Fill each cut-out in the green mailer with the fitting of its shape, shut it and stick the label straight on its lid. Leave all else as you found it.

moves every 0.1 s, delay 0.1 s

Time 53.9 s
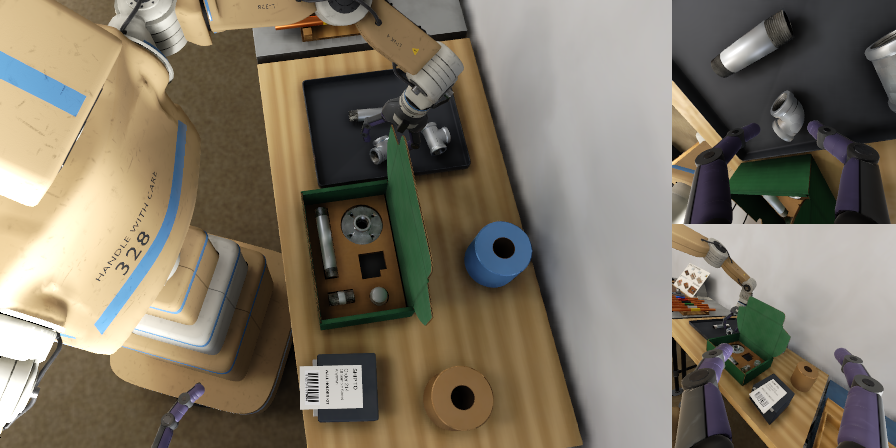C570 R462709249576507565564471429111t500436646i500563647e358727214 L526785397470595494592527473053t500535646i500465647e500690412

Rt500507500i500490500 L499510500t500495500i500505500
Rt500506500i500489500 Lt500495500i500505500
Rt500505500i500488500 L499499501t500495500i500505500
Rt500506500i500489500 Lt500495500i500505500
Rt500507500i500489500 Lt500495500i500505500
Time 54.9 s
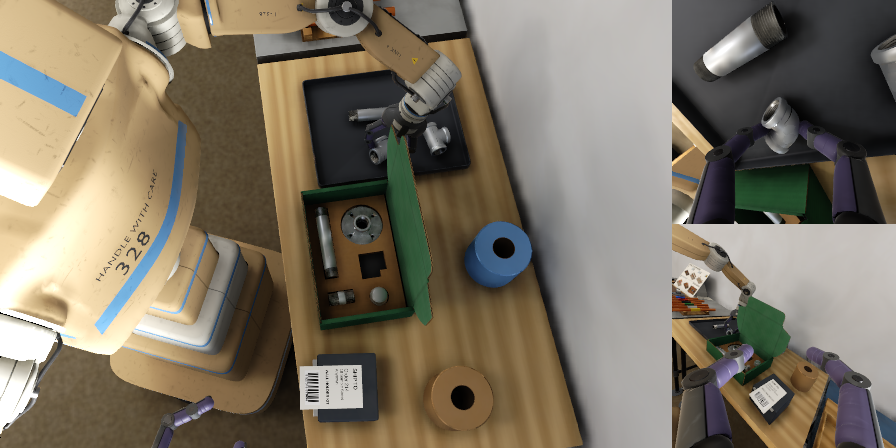C570 R462709249576507565564471429056t500458646i500531647e358727214 L527788397470595494593527473030t500523646i500476646e500692411

Rt500511500i500494500 Lt500471486i500541478
Rt500512500i500495500 L498497501t500471486i500541478
Rt500512500 L498488500
Rt500503499i500494498 L497477501501498500500
Rt500511496i500481493 L487469503503492499500
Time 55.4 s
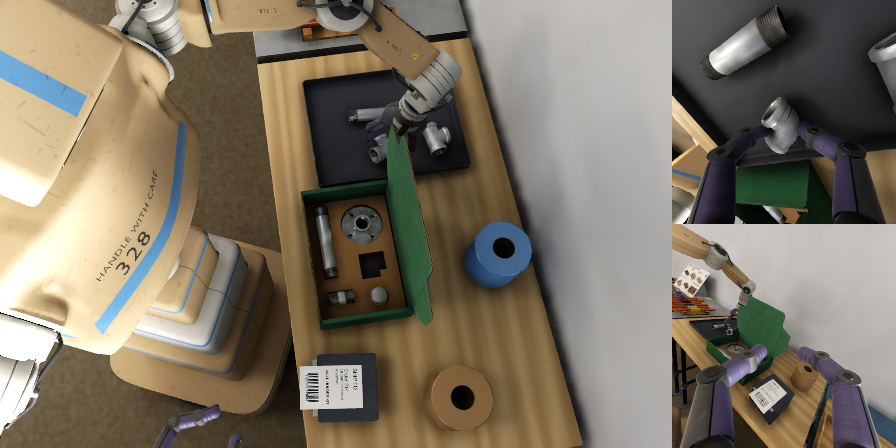C570 R462709249576507565564471429032t500473646i500522647e358727214 L526783397471595494593527474026t500521645i500478646e500688413

Rt500505499i500494498 L476467506506485499500
Rt500513497i500485495 L472472507508479499500
Rt500498502i500506503 L472480507509476499500e488484529
Rt500497502i500511504 L472484506509474499500e488485525
Ri500513504 L473486503508474498500e488490520
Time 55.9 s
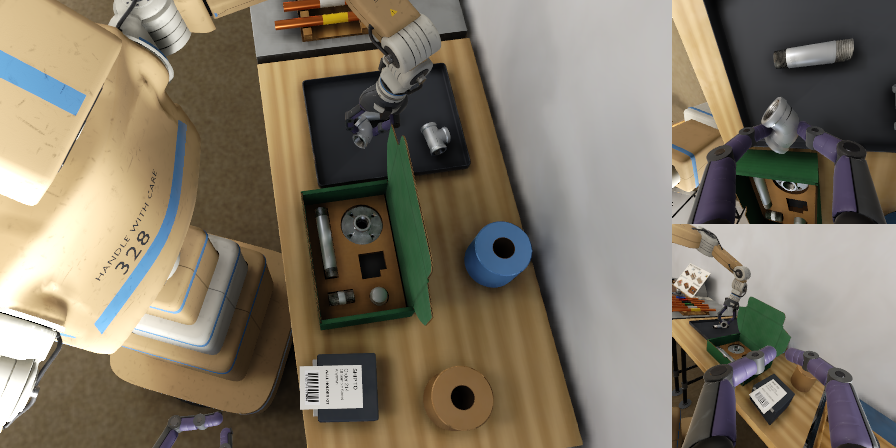C570 R462709249576507565564471429018t500479645i500514645e358727214 L513771400476597497596524515026t500521645i500478646e493678432

L475487498508474498500e491490514
L477487492508474498500e495490506
L483488483508473498500e502494494
L491491477507474498500e507493485
L498494474507474498500e511492476
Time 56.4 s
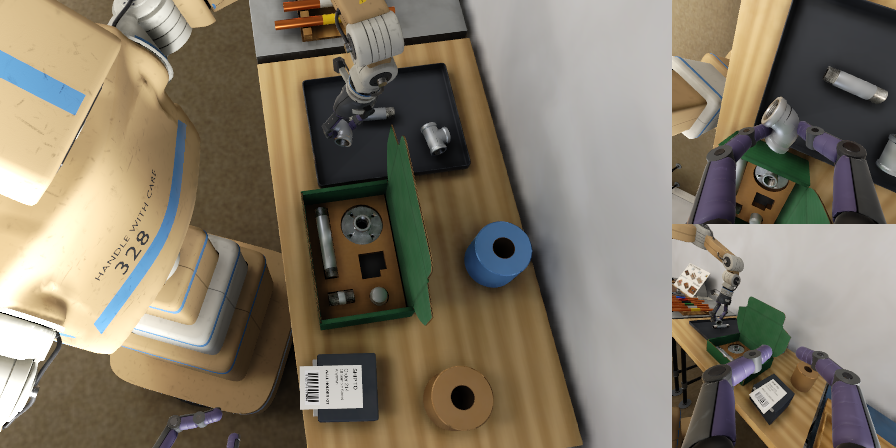C570 R462709249576507565564471429027t500478646i500522646e358727214 L503766393481598501578514561026t500521645i500478646e492674434

L502496472507473497500e512494473
L505498471506473496500e512499471
L506499473506474496500e510498474
L506498474505473496500e508494470
L506498473505473496500e507494469
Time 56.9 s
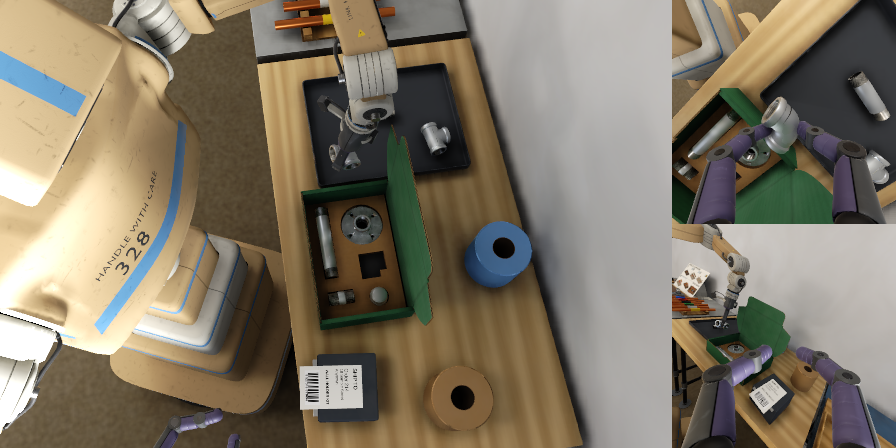C570 R462709249576507565564471429027t500478646i500522646e358727214 L506765378486599505540501592026t500521645i500478646e497671419

L506498473505474495500
L506499473505473495500
L507498474504473495500e504499468
L507498474504474494500e502496467
L507498474504474494500e501499467
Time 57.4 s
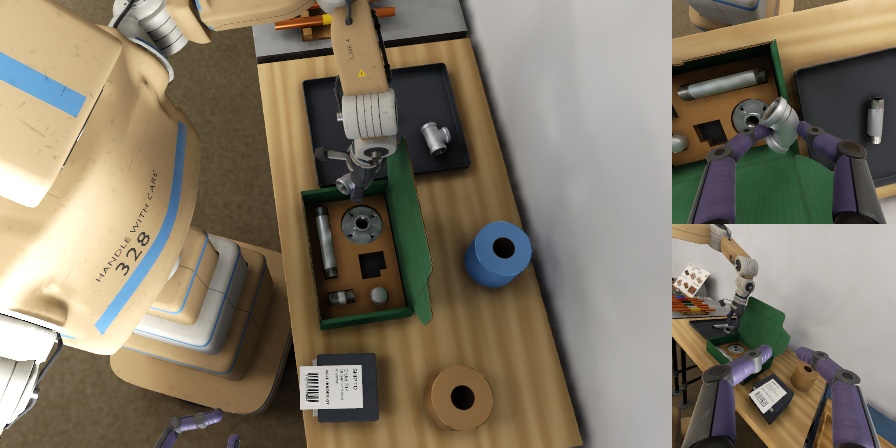C570 R462709249576507565564471429027t500478646i500522646e358727214 L511765364492599509491490599026t500521645i500478646e500670402

L506499474503473494500e500503468
L506499473503473494500e498501467
L506499474503474493500e496500466
L507498474502473493500e495504466
L507499472502473493500e492503463
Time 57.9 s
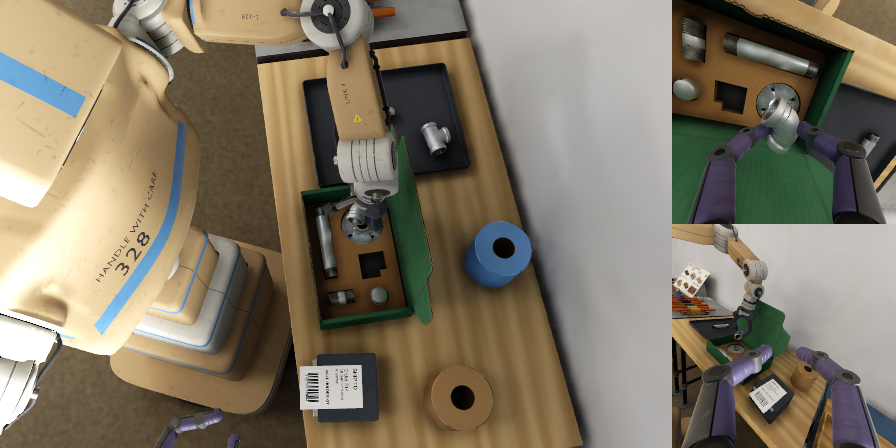C570 R462709249576507565564471429027t500478646i500522646e358727214 L515765349498599513444488582026t500521645i500478646e498671384

L508502467502474493500e488507455
L510506462502477493500e484514450
L508520467501485495500
L506533478
L503533491
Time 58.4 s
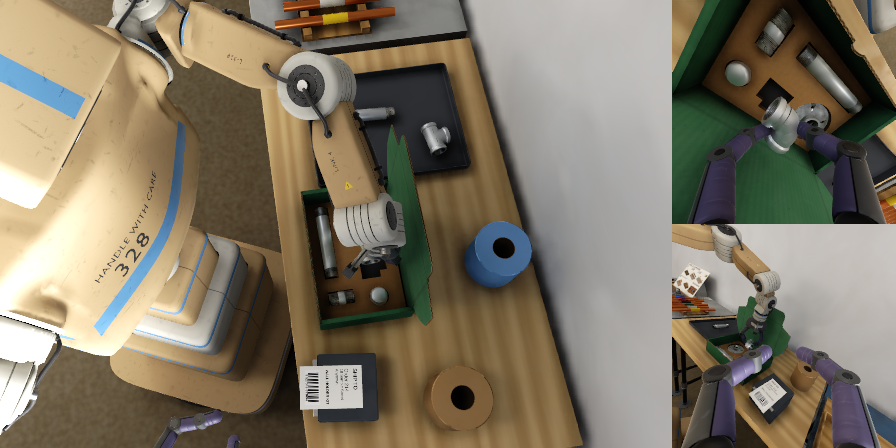C570 R462709249576507565564471429027t500478646i500522646e358727214 L519774332501599517419491558026t500521645i500478646e491682361

L500526499
L499513502499500499500
hold
hold
hold
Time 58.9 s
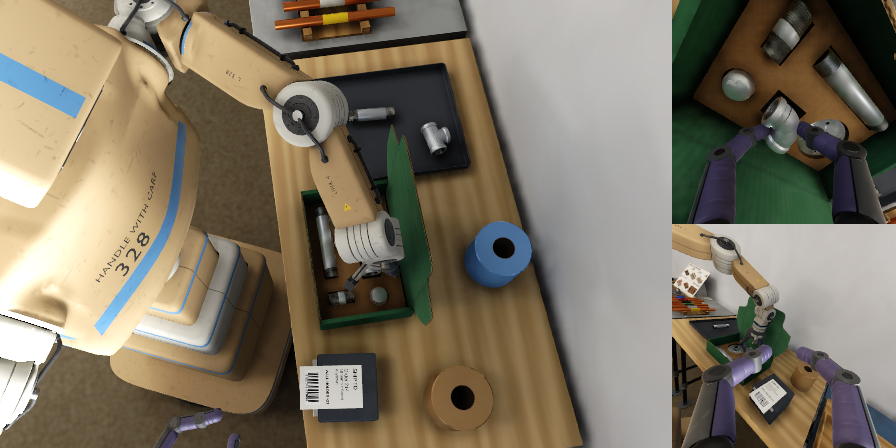C570 R462709249576507565564471429027t500478646i500522646e358727214 L520781331502599516419492559026t500521645i500478646e490687359

hold
hold
R498497503 L499498503
hold
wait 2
L499501502498501500500
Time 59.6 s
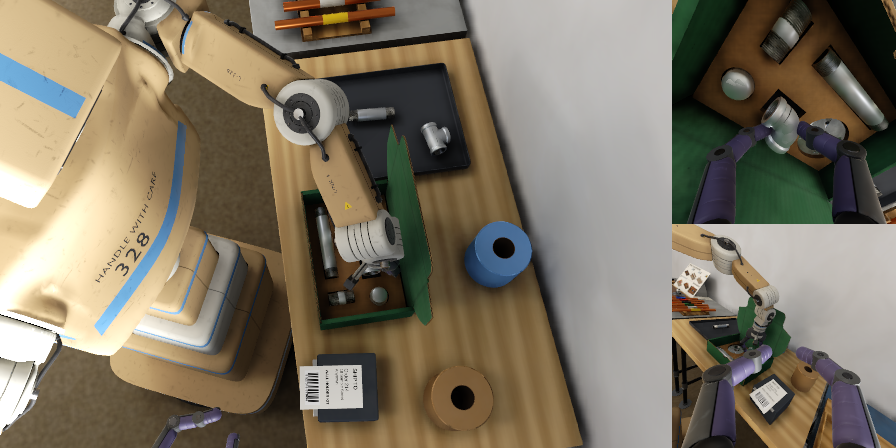C570 R462709249576507565564471429027t500478646i500522646e358727214 L520781331502599516419492559026t500521645i500478646e490687360

L499503502496501500500
L500505502495501500500
L500506502496501500500
L499508502
L498508501
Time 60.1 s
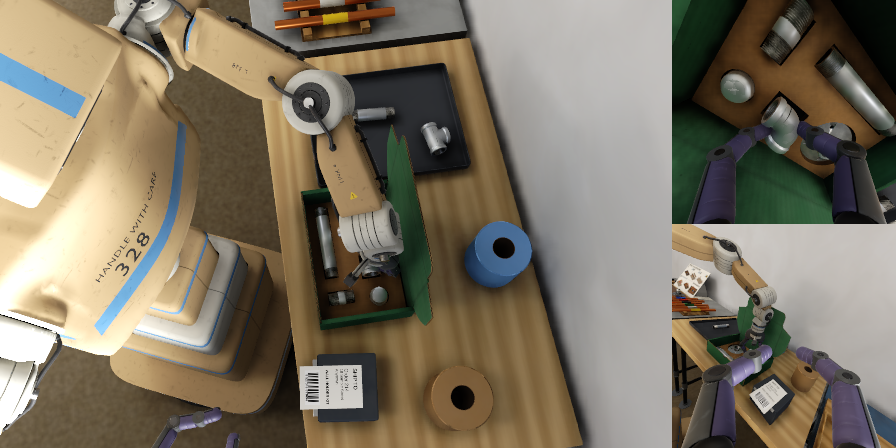C570 R462709249576507565564471429027t500478646i500522646e358727214 L520784331502599510420496560026t500521645i500478646e493689365

L498504501
hold
hold
hold
L499499501t500485494i500522492
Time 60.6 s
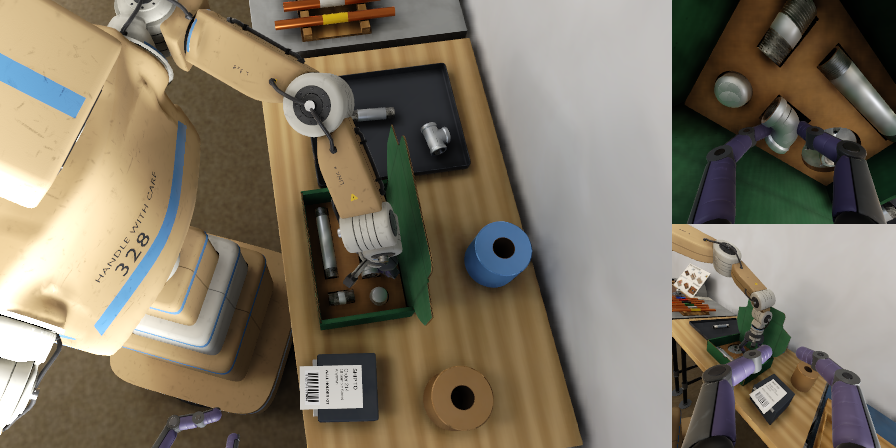C570 R462709249576507565564471429027t500478646i500522646e358727214 L520786331502599510420496560026t500521645i500478646e493690365

Lt500501500i500501500
Lt500502500i500498500
Lt500504500i500496500
L499499502t500508500i500492500
Lt500509500i500491500
Lt500506500i500494500
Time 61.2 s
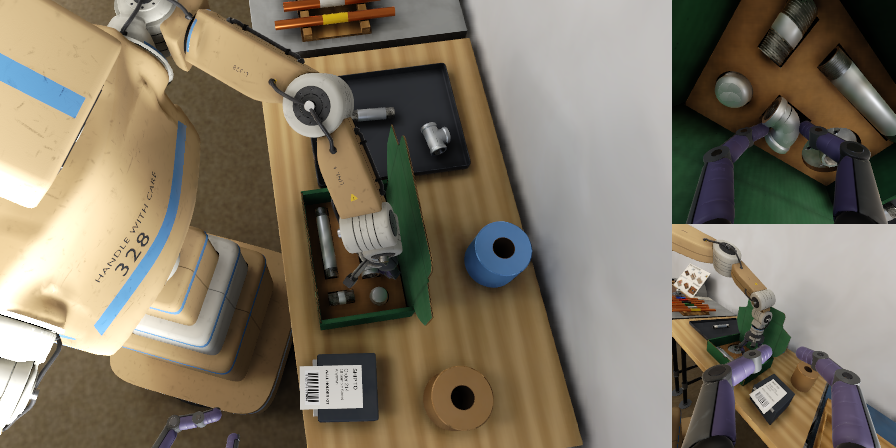C570 R462709249576507565564471429027t500478646i500522646e358727214 L520786331502599510420496560040t500529645i500472646e493690364

hold
Lt500500501
hold
L499496501
L499490501
L499483502
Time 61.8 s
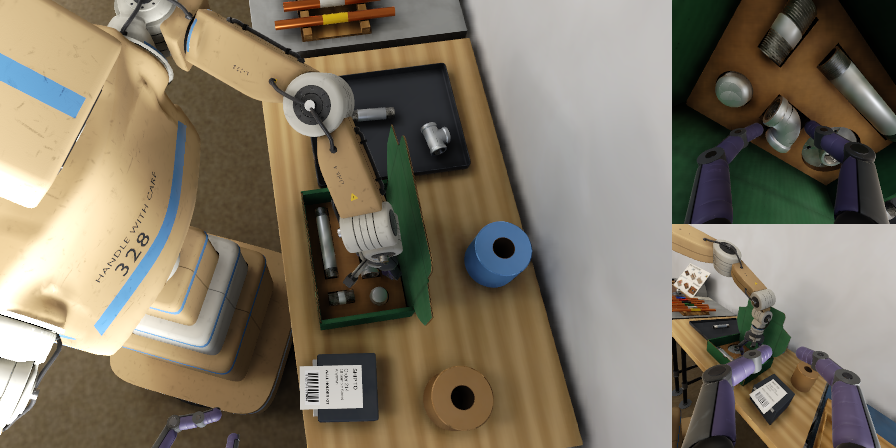C570 R462709249576507565564471429027t500478646i500522646e358727214 L520785331502599510420496560048t500532646i500468646e493689365

L499478502
L496471501
L490464500
L486467500
L485474500
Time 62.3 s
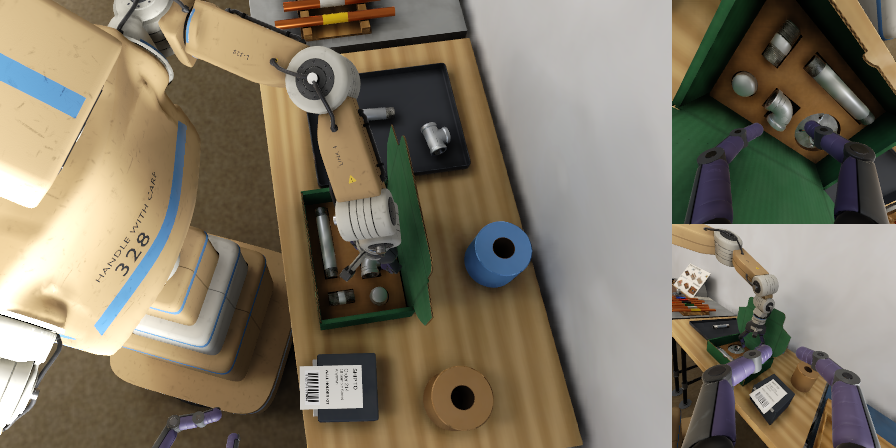C570 R462709249576507565564471429027t500478646i500522646e358727214 L517770331503600509420496560048t500532646i500468646e494678369

L488486500
L494494501
L498498501
hold
hold
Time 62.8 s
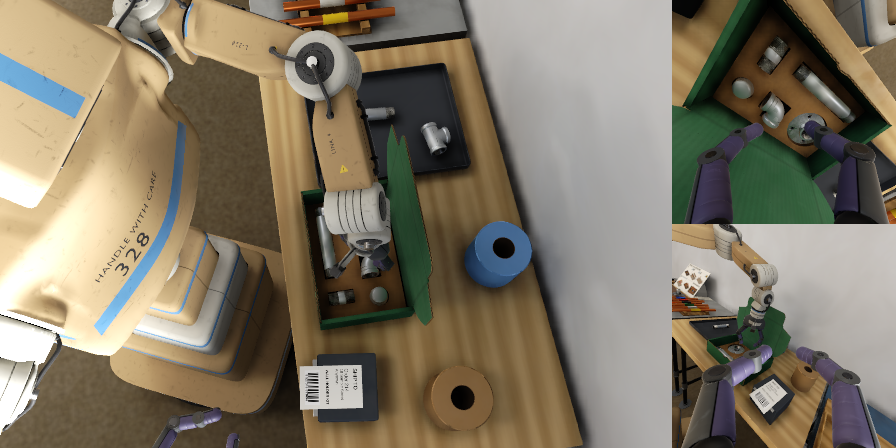C570 R462709249576507565564471429027t500478646i500522646e358727214 L514766330502599510420496560048t500532646i500468646e494675370

B499499504
B496495515
B492490531
B488486546
B485482557
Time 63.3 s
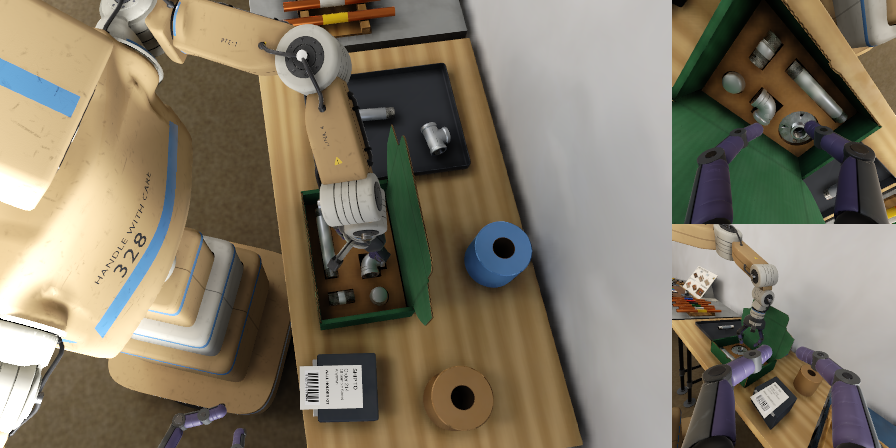C570 R465709252570507571570471434027t500478646i500522646e364727208 L510766337501599510416496553048t500532646i500468646e487675374

B483479566
B483478570
B483478568
B484479564
L499499501 B486483554
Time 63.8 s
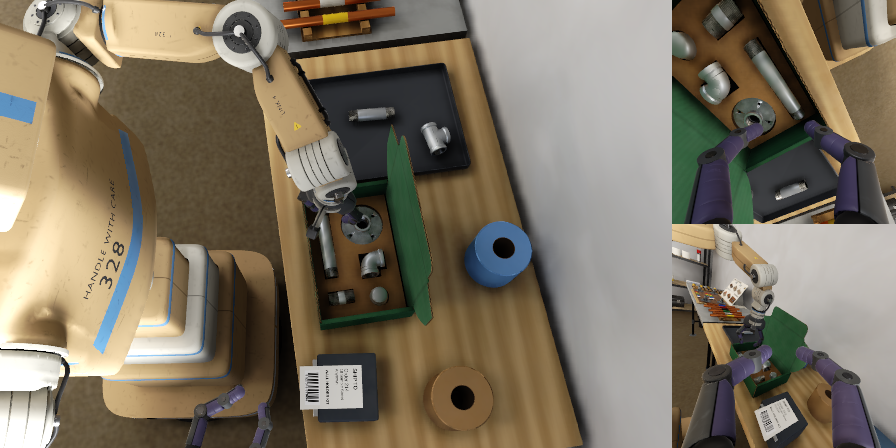C570 R472709259550507586584471453027t500478646i500522646e385727192 L495766353499600510405496531048t500532646i500468646e464675384

B489487541
B493492526
hold
hold
hold
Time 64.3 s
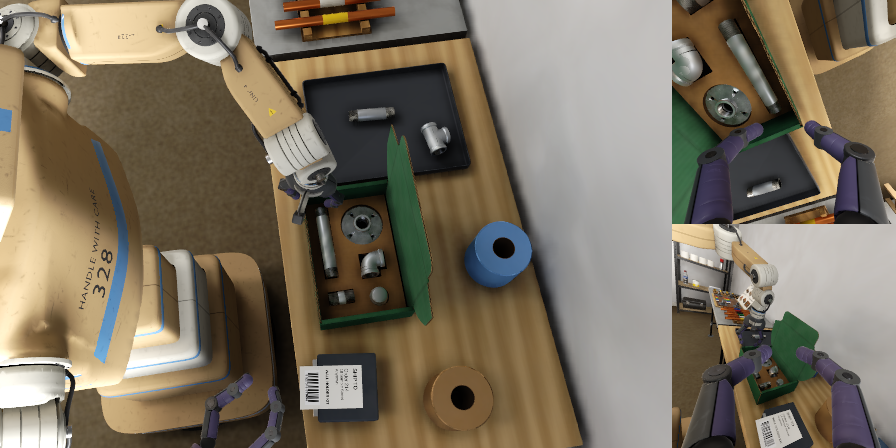C570 R474709262543507590587471461027t500478646i500522646e393727188 L489766358498600510403496523048t500532646i500468646e455676386

hold
hold
hold
hold
R504509509497500497500t500502500i500498500 L499501495500503500500
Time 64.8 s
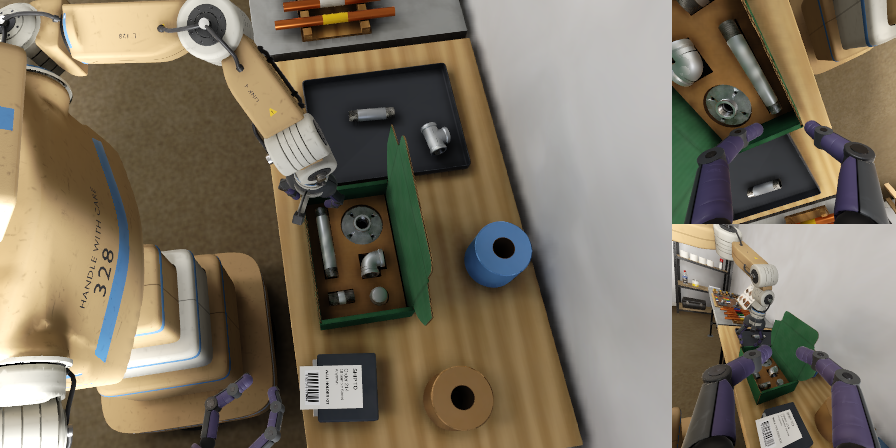C570 R474709262543507590587471461027t500478646i500522646e393727188 L489766357498599510403496523048t500532646i500468646e455675385

R509520517492499492500t500505500i500495500 L499503489499507499500
R513528522482496483500 L499503486499511499500
R515531525473493475500t500501500i500499500 L499503487500514498500
R516533526469491470500t500507497i500489496 L499503489499520497500
R515532526468489469500t500501500i500499500 L498502490499525497500
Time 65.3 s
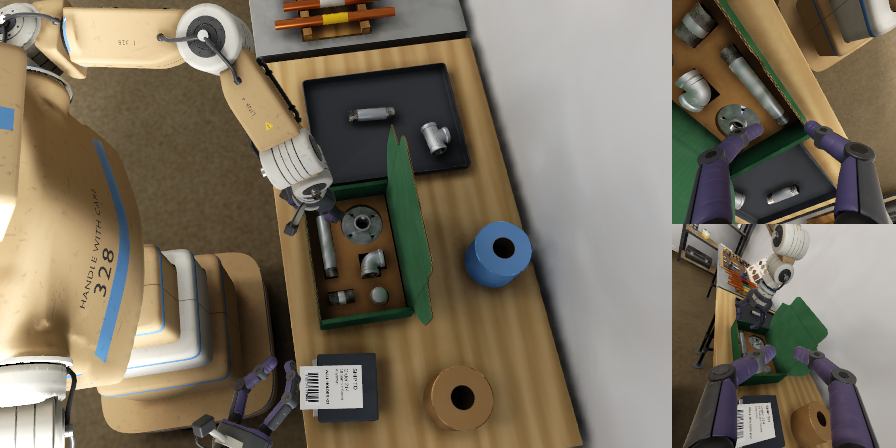C570 R481725274540524588573433486017t500483645i500516646e408724185 L489769350503600509411499546048t500532646i500468646e455676381

R515532526468486470500t500508497i500489496 L498502490500527497500
R516533525468483470500t500513495i500482492e554497511 L498502489500528497500
R517534525468480471500t500498501i500503501e556508524 L499502489501529496500
R516533527469478472500i500509504 L499502490501529496500
R515532527470476474500 L498502490502527497500
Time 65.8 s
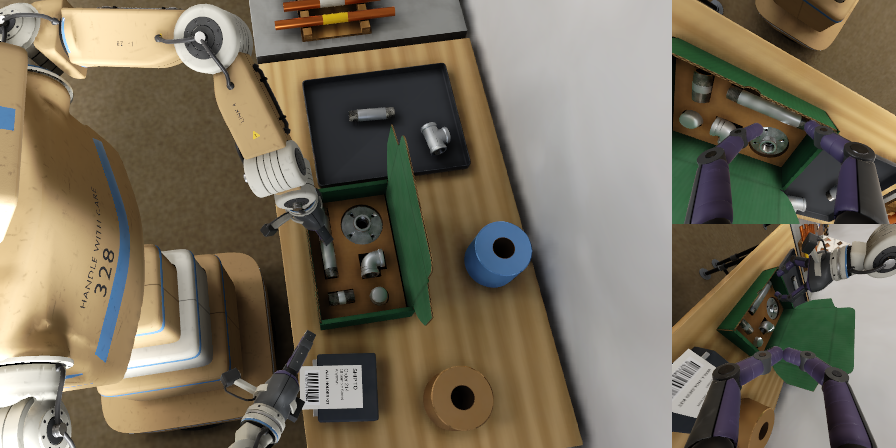C570 R490744287533553578522415548007t500487645i500511645e435724193 L489770344513599506446502584048t500532646i500468646e455674380

R516532527471474475500 L498502490502526496500e498494490
R516532527473473477500e544499539 L499502490502522497500e498496491
R515533527476474480500e538496538 L499502490501517497500e499500492
R513529523484483487500e525500531 L499502490501512498500e500504492
R510522518492492494500 L498502491501508499500e500506492
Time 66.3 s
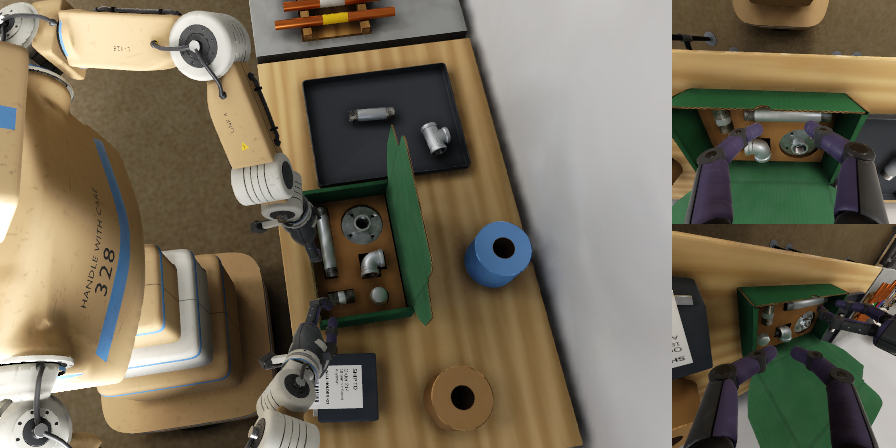C570 R499763301525573563465446576015t500484646i500515646e456725212 L490772339520598504480500598048t500532646i500468646e454673376

R504510509 L498500494500504499500e500504494
R500502503 Le500503498
hold
R499498501500500500500 L499499502500500500500
hold
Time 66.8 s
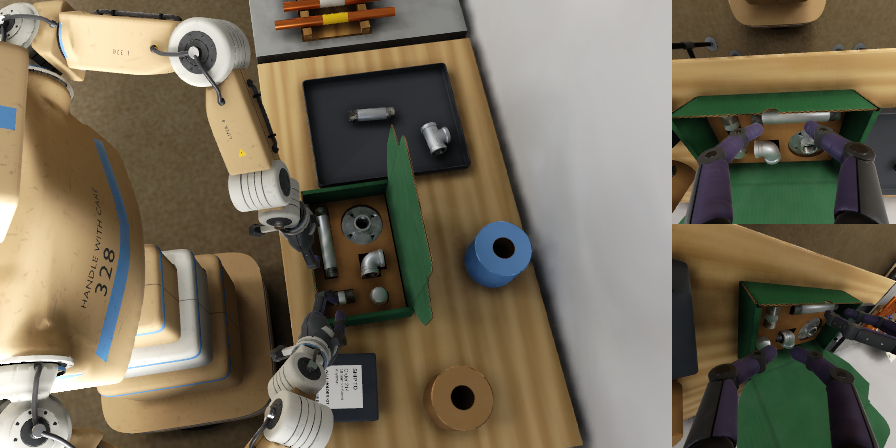C570 R501766303525574562463448577015t500484646i500515646e457726215 L490773337521598503484500599048t500532646i500468646e454673374

R498500500 L499501501
R497507500 L502511501e503519501
R496514499 L506522501e503530498
R497515500 L505525502e502528497
R498513500 L502521501e500523498
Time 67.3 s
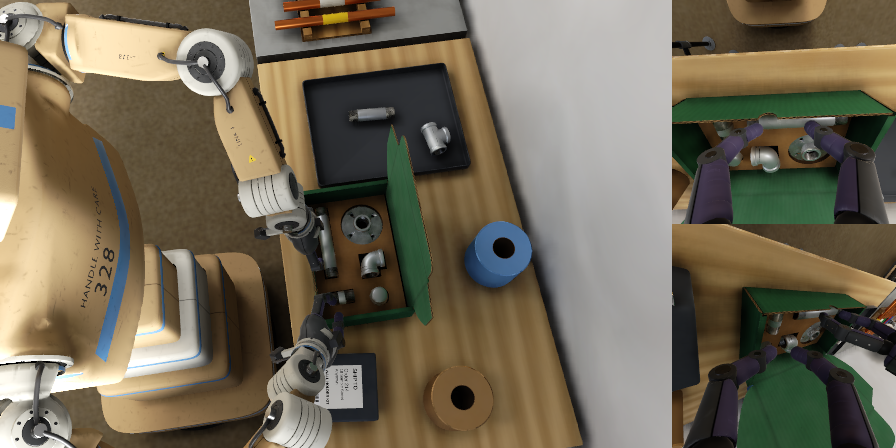C570 R500771302525574562463448577015t500484646i500515646e454728215 L492781337520598503484500599048t500532646i500468646e455683374

R499508501 L500513501e500518500
R498506501 L499508501e500514500
R499503501 L499503501
R498503501t500498501
L501499501
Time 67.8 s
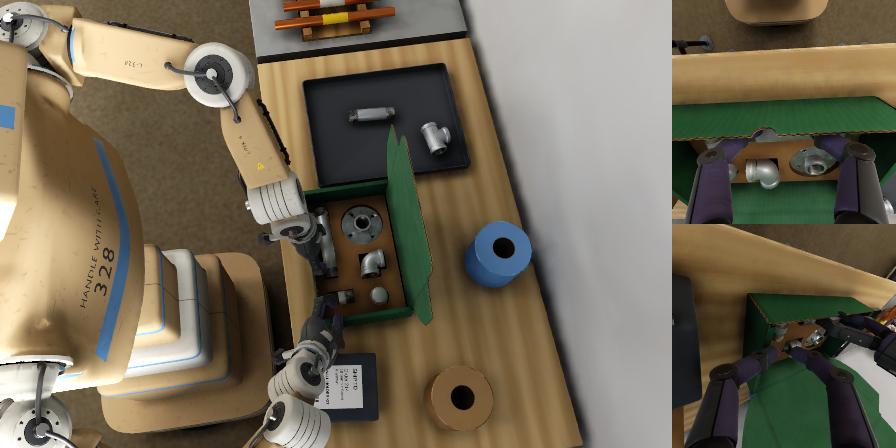C570 R500774302525574562463448577012t500487644i500515646e453730215 L492785337520598503484500599048t500532646i500468646e455688374

Rt500495502 L502499501
L503499502
Rt500493503 L503499502
L504499502
Rt500492503 L505499502i500500501
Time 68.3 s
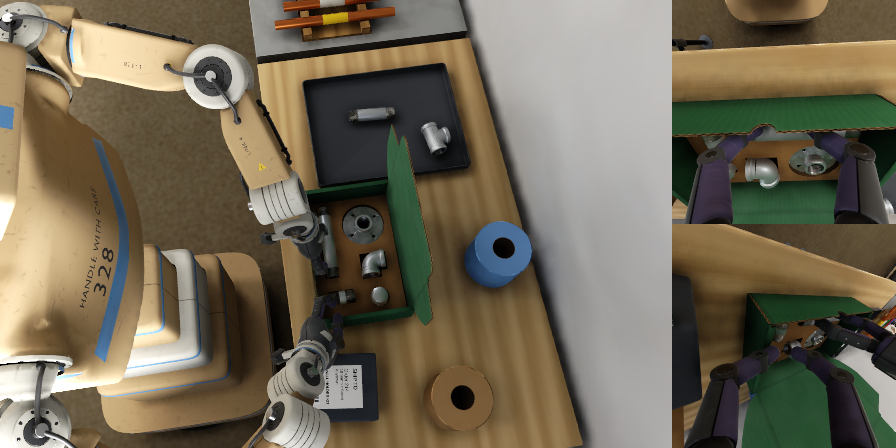C570 R500774302525574562463448577012t500486645i500515646e453730215 L494785337520598503484500599048t500532646i500468646e455688374

Rt500492503 L505499502
R498502500t500492503 L505499502t500500499
Rt500491503
Rt500491503
Rt500490503 L500499502i500500501
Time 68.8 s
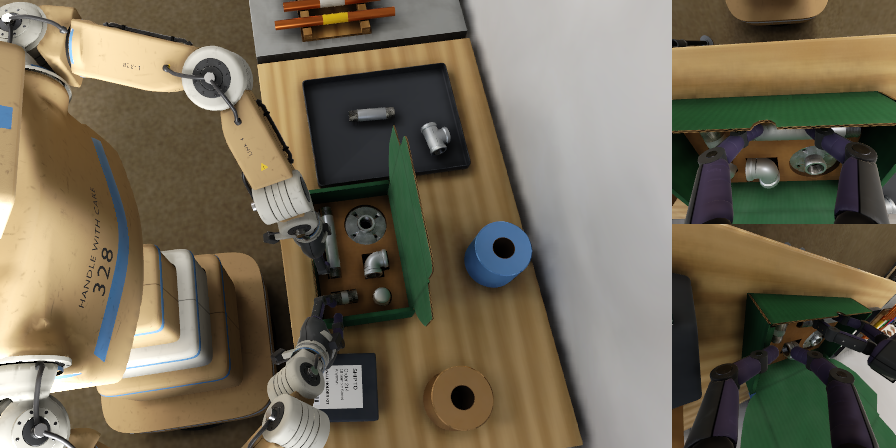C570 R500774302525574562463448577013t500486645i500515646e453730215 L495785337520598503485500599048t500533645i500468646e455688373

L497496501
R498500500t500489503 L495489501
R498496500 L493481500t500500501
R498490501t500489503 L491471500
R498484500t500490503 L490464499i500500499
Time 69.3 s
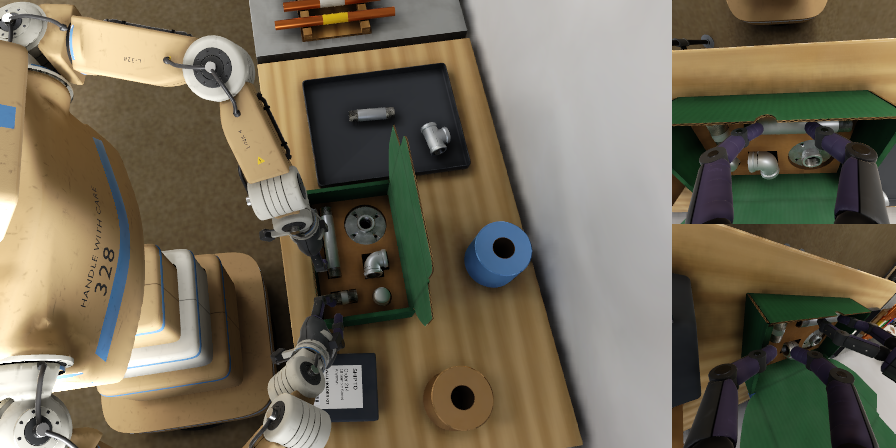C570 R500772302525574562463448577019t500479647i500515646e454729215 L492778337521598503484500599048t500533646i500468647e455683376

R498479500t500496501 L490464499
R499477501t500506498 L490468500
R499480501t500508498 L494477500
R499485501t500507498 L498488501
R499492500
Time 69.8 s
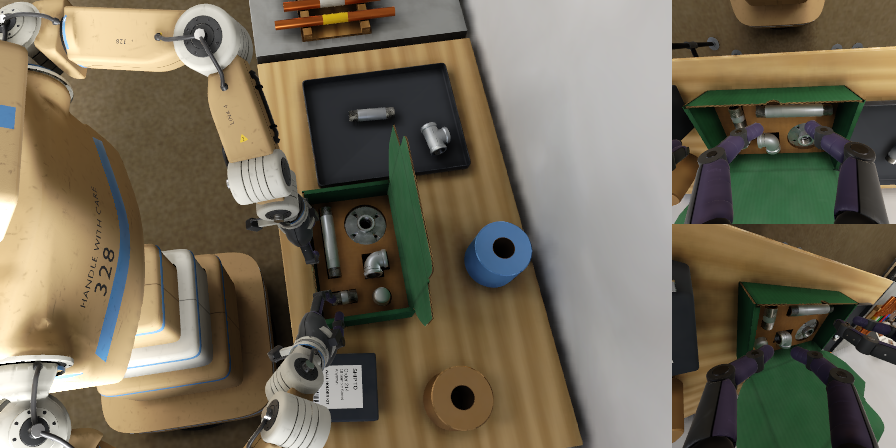C570 R500763302525574562463448577017t500482647i500515646e457724214 L489764337521598503484500599048t500533646i500468646e455674379

R499496501
hold
hold
R499487494500498498500t500495500i500507500e504488492 L499494513499503499500t500495500i500506500
R499473485499495496500e505476482 L501489527497507498500i500510500e499488535
R499459477498485489500e503463473 L503484542493518494500t500494500i500505500
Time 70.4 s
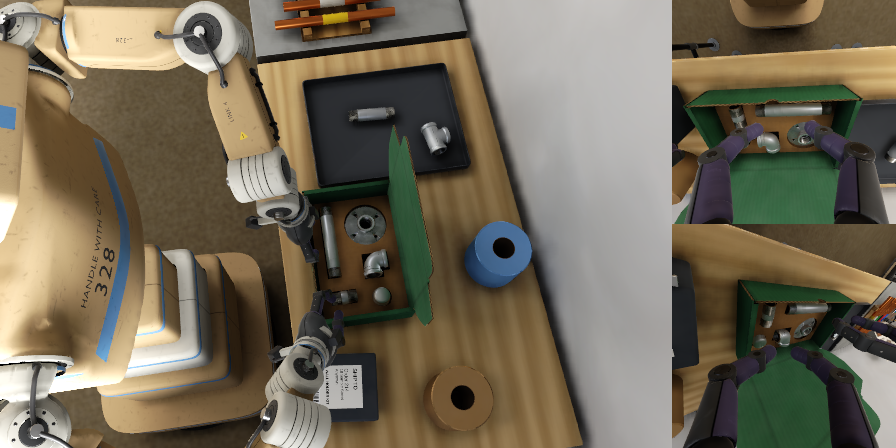C570 R500759300525574563460449576021t500481646i500518646e458719211 L490763340521598502487501599043t500530646i500470646e454672386

R501449471497475481500t500498500i500502500e498460470 L504480553489530489500t500494500i500505500
R505444473496470477500e498458475 L505479557488535485500t500497499i500504499
R513441479496468474500e502457484 L508479557488537482500t500488496i500518494
R527449497496468473500e514461504 L517481553489536479500t500494498i500507498
R541459516497468473500 L527483550490535475500t500487496i500516494
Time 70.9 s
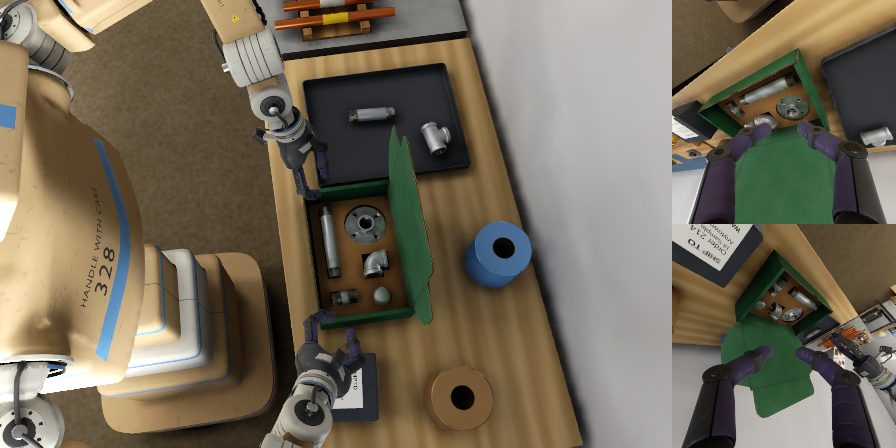C570 R504732288521569569415478548027t500478646i500522646e460697201 L494753366536587467544515588018t500519644i500484644e436671434

R549469531498469472500 L538487546491533472500t500505502i500492503
R549478538498470471500 L544491539492530470500i500491504
R548482538498474473500 L547492532493526469500
R544484537499478476500 L547492528494522471500t500503501
R534487529500487484500e512468555 L537494520496513481500
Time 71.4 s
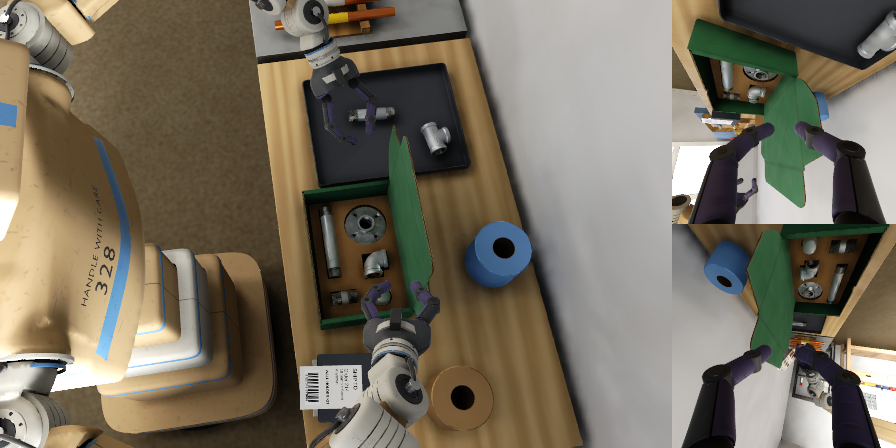C570 R530718305513563576403525496028t500477646i500522646e475682228 L517747387545558432586490549026t500522646i500479647e431685441

R524490519500495492500 L525496513499505490500
R510494508 L511496504500501497500
R501497502
R498500499500500499500
R498500499
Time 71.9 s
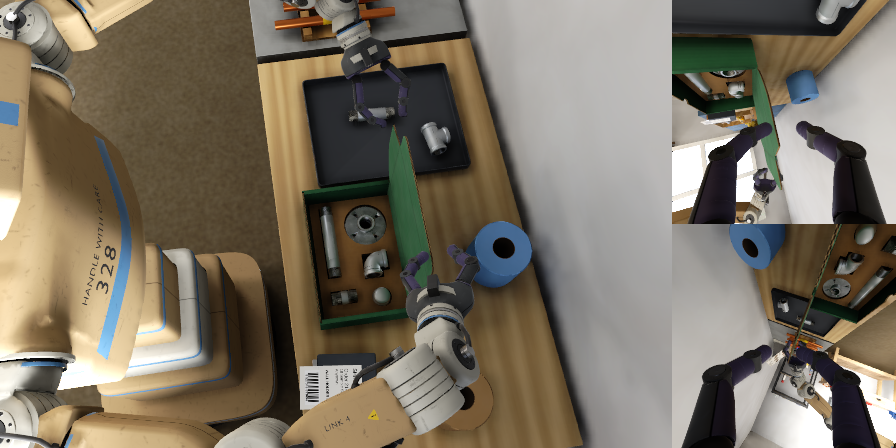C570 R539714312513562577407535488028t500477646i500522646e476675240 L526745392546551427589480542027t500522646i500478647e436689436

hold
hold
hold
R496500498 L498498498
R495500497 L498498497
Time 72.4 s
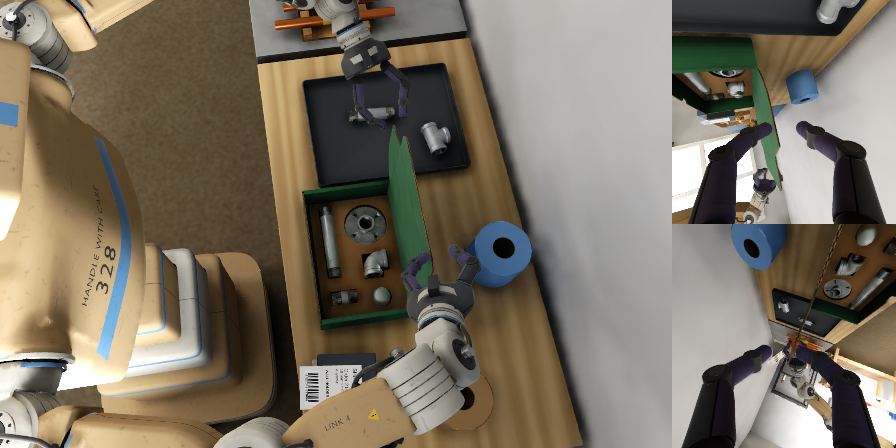C570 R539715312514562577407536487028t500477646i500522646e477675240 L526745392546551427588480542027t500522646i500478647e436689436

L499498497
hold
hold
R496500501t500502500i500499500 L498498499
R494506506t500505500i500495500
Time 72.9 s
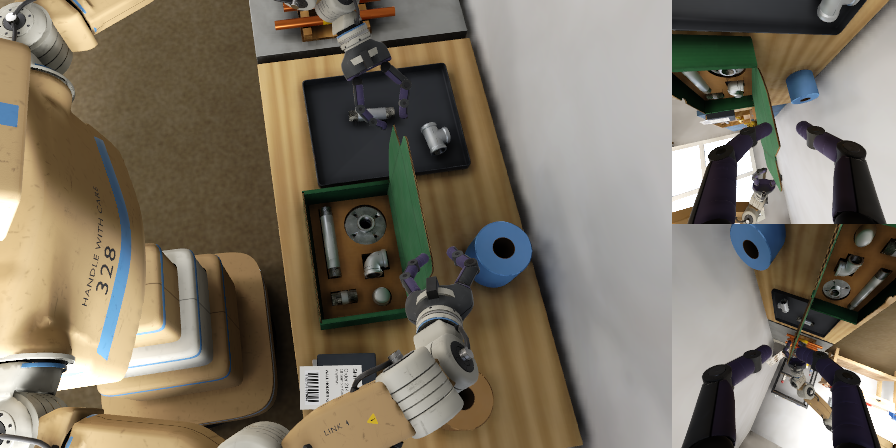C570 R539715312514562577407536488027t500478646i500522646e476676239 L526745391546551427588480542027t500522646i500478647e436689436

R492513512t500505500
R492516515t500505500i500495500
R493514514t500505500i500495500
R494508508t500505500i500495500
Rt500505500i500495500
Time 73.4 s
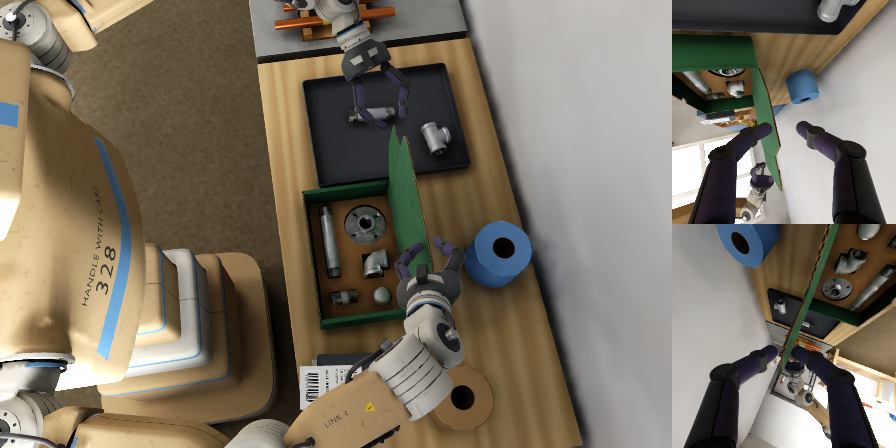C570 R536722319513562577407536487012t500486646i500515646e477682239 L526745391546551427588480542027t500522646i500478647e436689436

Rt500505500i500495500
Rt500505500i500495500
Rt500505500i500495500
R497500499500500499500t500505500i500495500
R493501499500499494500t500504498i500494497
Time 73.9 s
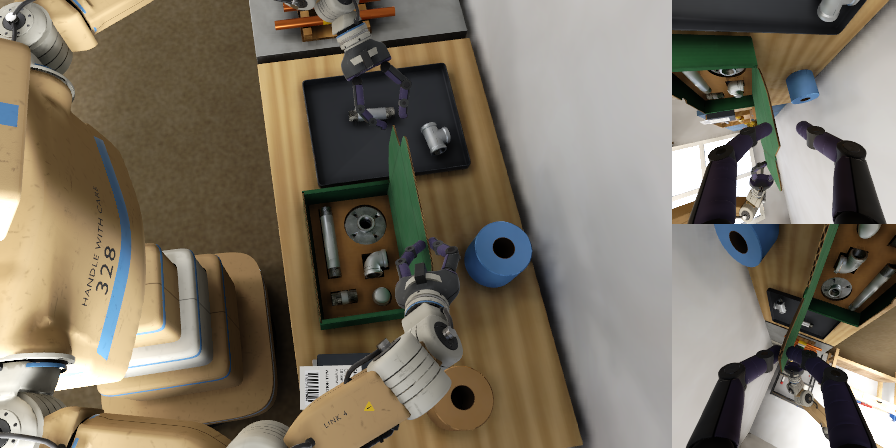C570 R536722319514562577408536488001t500492647i500509647e477682238 L526745391546551427588480542027t500522646i500478647e436689436

R488503498500497488500t500512493i500482490
R484505497501496482500t500519488i500473483
R483506496501495480500t500521487i500473483
R483509496500495479500i500474485
R485512496500495478500t500521488
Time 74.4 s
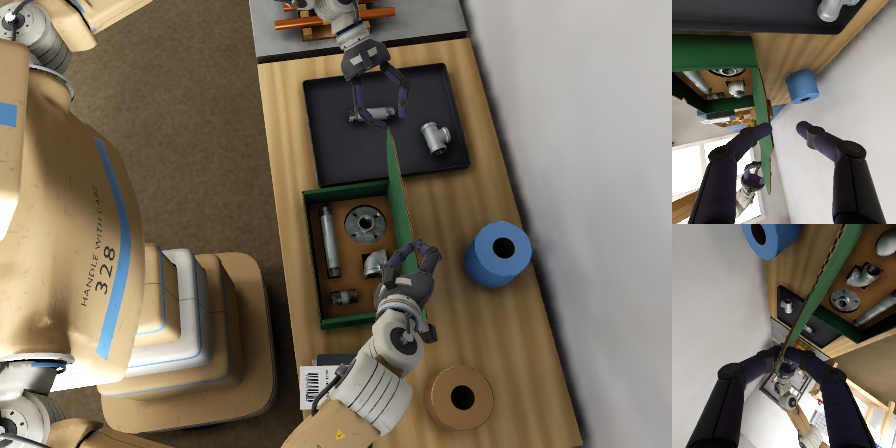C570 R530724318527555579425563482000t500492646i500506645e473692223 L526745391546551427588480542027t500522646i500478647e436689436

R487515496500496478500
R489518497499496479500
R492522497498496479500i500474484
R494524497498497478500
R495523498498498479500
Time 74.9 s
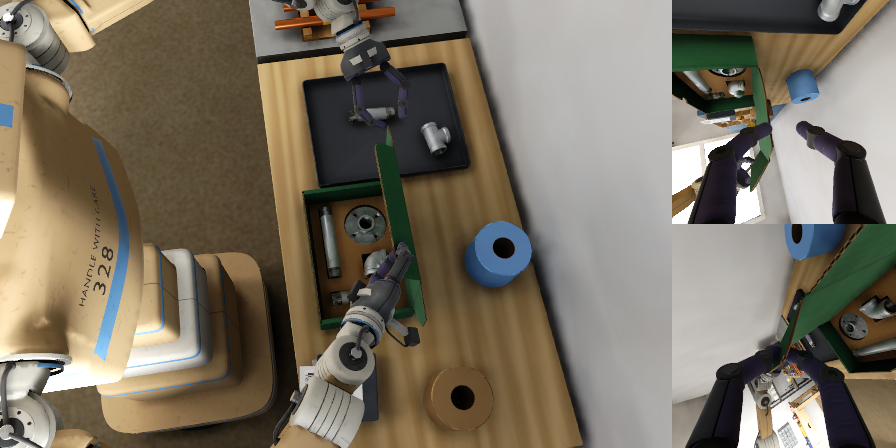C570 R525729317541541582457588478000t500491646i500504644e467703213 L526745391546551427588480542027t500522646i500478647e436689436

R496520498498498479500
R498519498498497478500
R499518498497498478500
R501517498497498478500t500521489i500474483
R503517499498498478500
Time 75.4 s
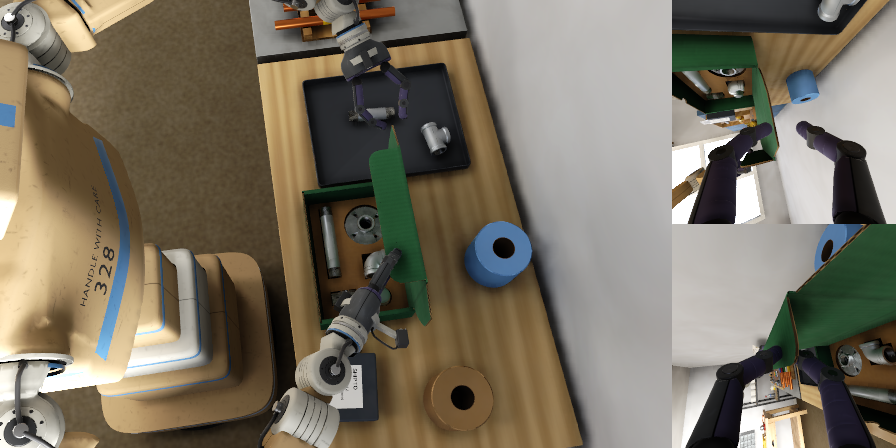C570 R525736317550525583496596474000t500491645i500505645e461713210 L526745391546551427588480542027t500522646i500478647e436689436

R504517499498499478500
R504516499497499479500
R504514499497499482500
R503513499498500486500
R501510499498500492500t500520490i500472481
